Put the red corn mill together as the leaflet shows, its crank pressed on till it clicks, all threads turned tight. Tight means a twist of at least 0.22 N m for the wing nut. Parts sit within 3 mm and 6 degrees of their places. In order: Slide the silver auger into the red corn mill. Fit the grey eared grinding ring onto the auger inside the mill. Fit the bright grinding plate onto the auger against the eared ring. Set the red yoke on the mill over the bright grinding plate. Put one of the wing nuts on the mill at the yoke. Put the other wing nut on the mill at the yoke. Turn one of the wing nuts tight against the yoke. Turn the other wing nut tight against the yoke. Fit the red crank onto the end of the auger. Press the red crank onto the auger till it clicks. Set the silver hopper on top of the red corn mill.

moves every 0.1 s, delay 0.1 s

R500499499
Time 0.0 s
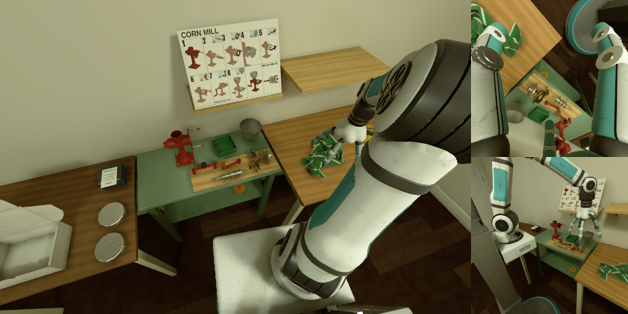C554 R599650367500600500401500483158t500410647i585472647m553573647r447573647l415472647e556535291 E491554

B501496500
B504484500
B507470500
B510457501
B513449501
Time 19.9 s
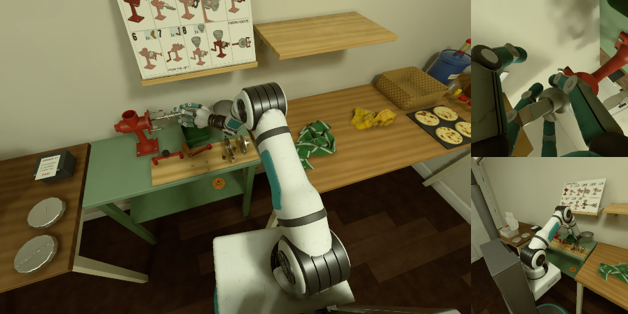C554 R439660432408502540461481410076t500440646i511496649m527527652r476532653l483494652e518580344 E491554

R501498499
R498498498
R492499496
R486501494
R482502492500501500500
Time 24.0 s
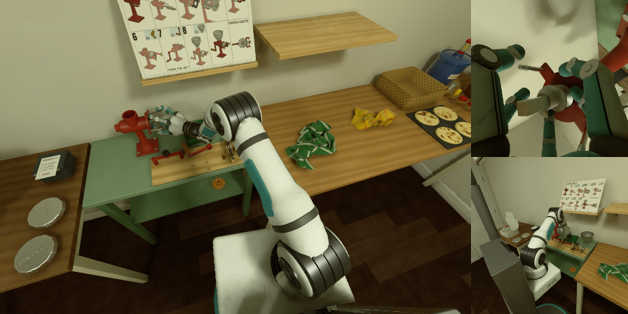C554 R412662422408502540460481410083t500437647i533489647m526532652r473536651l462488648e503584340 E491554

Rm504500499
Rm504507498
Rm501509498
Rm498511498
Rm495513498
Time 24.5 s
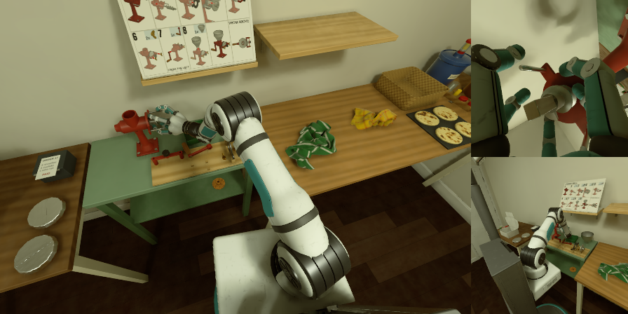C554 R412662423409502540460481410085t500437647i533489646m532530651r473536651l463488647e503584339 E491554

R502499498m494513499
R508499495m493511501
R515498494502499499500m491503502
R522497496506496495500m495494502
R528497499509493491500m501489502
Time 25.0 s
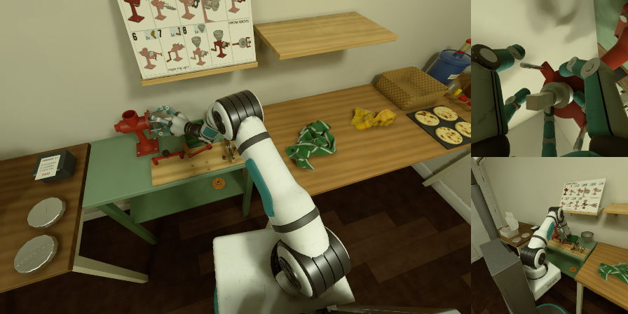C554 R415662421408502540460482410089t500437647i533489646m524543650r473536651l463488647e505582339 E491554

R530497501510491490500m505494499r500500498
R528497501510492490500m506500498r499502498
R524497500509493491500m505505498r498504498
R517496499507495493500m502504497r499503497
R509498499503497497500r500501497
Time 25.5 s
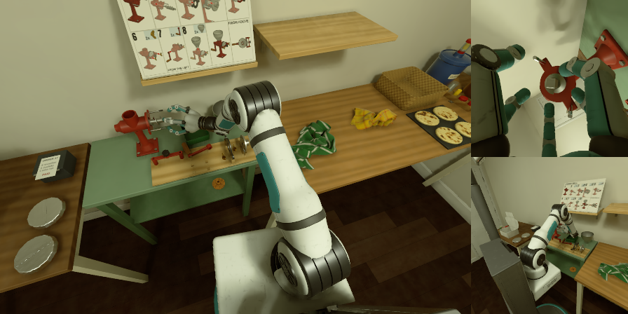C554 R429661421405512528472505404087t500437647i533489646m527536649r473537650l463488647e515577341 E491554

R503498499
hold
hold
hold
R499499500494499500500
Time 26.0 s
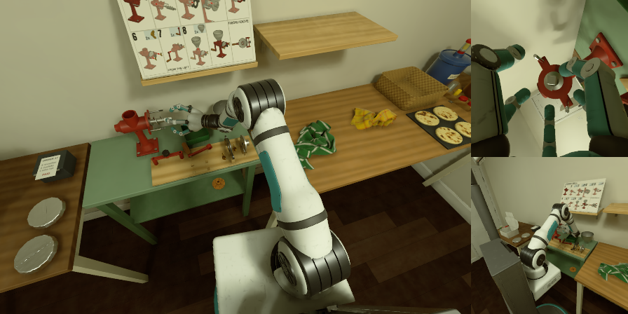C554 R431661421405514526475508404088t500437647i533489646m528538647r473538647l463488647e516576341 E491554

R497499500487497500500
R497499500483496501500
R497500501482496501500
R496500500482495501500
R496499500482495501500
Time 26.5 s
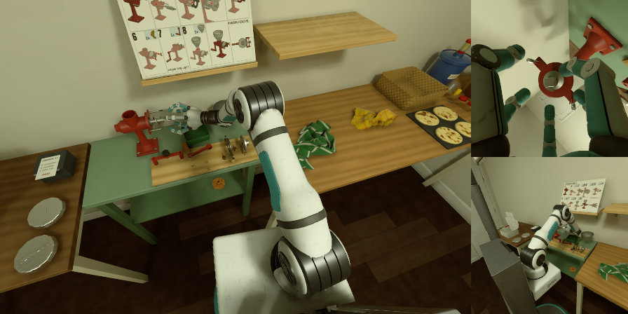C554 R429662422403519516481482404089t500437647i533489646m528538647r473538647l463488647e516578343 E491554

R496500500482496500500
R496500500483496500500
R496499500483495501500
R496499501483495501500
R497499500485496501500
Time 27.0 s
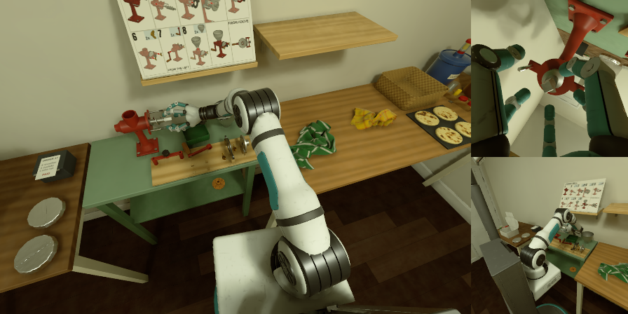C554 R426662422402521500489450414089t500437647i533489646m528538647r473538647l463488647e516585346 E491554

R498499499489498501500
R500499499494499500500
hold
hold
hold
Rt500523500m494492501r505493502
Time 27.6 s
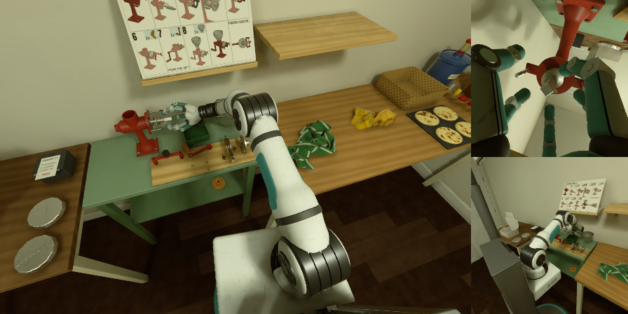C554 R425662422402521494492439421089t500437647i533489646m528538647r473538647l463488647e515590348 E491554

Rt500514505m495494503
Rt500511505m495494502r505493502
Rt500511504m495494502r505493502
Rt500514502m495493501r505493501
Rt500518500m495493501r505493501
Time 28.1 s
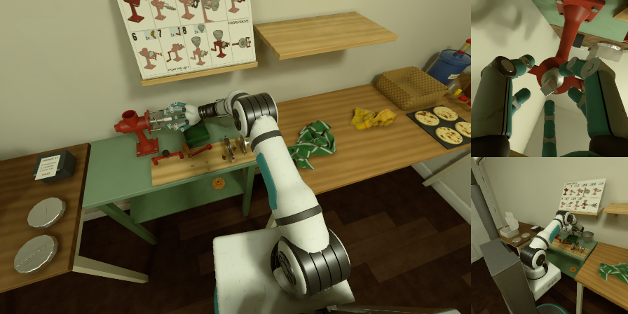C554 R425663422402521494492439421062t500457652i533489646m522530650r479530650l463488647e515590348 E491554

Rt500520498m495493501r505493501
Rt500521496m495493501r505493501
Rt500522494m495493500r505493500
Rt500516495m494491499r506492499
Rt500511496m493490497r507491498
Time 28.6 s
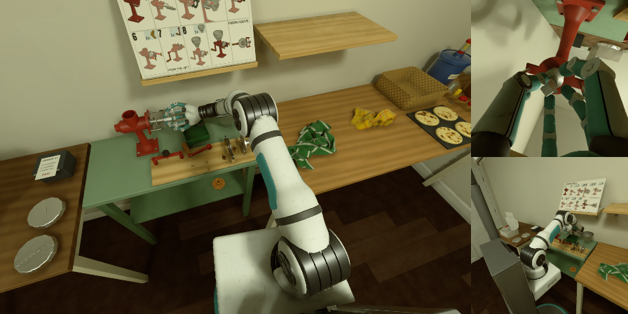C554 R425663422402521494492439421025t500487648i533489646m515520651r486520651l463488647e515590348 E491554

Rt500508497m492489496r507490497
Rt500503499i533489504m493490495r507491495l469490503
Rt500510494i576475486m490487491r510488491l428477486
Rt500516489i565479488m487483488r513484488l438480488
Rt500519487i535489489m485483487r513486489l467489489
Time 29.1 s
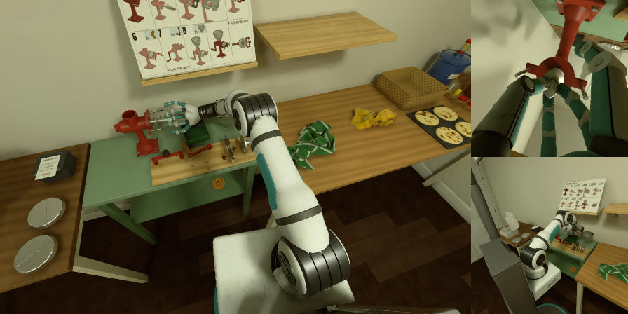C554 R425662422402520494492439421014t500491647i580474649m512515650r488512649l419473648e515590348 E491554

Ri502499498m485482487r513490491l498500499
R502498499502500501500t500517489i494502504r514492492l506502504
R502497499504500502500t500512493i493502504m487485491r511496496l506502503
R502497499504500502500i494502503r512497496l506502503
R502496499504500502500m487485490l505502502
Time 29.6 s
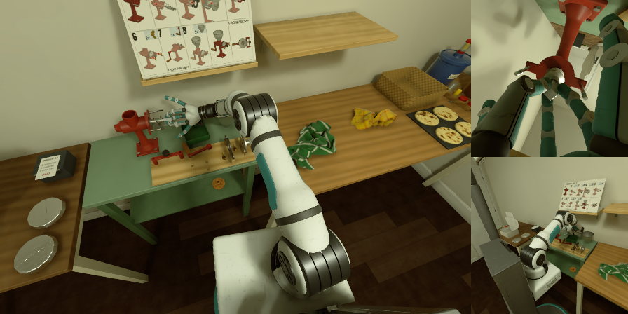C554 R425662422402519494494441419013t500492646i593470643m513515650r488510648l407470643e515590348 E491554

R502496499505500502500r512496495
R502496499505500502500
R502497499508501503500
R502499498512501504500
R501499498514500504500
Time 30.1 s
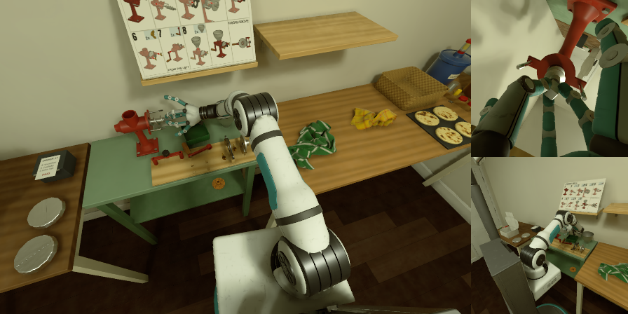C554 R425661422401515496496451413013t500492646i590471644m514514650r490511648l410471644e516589348 E491554

R501499499515500505500i499500501m484485489r511496495l501500501
R501499499516500505500
R501500499516500505500
R502499498515500505500
R502499498514500505500
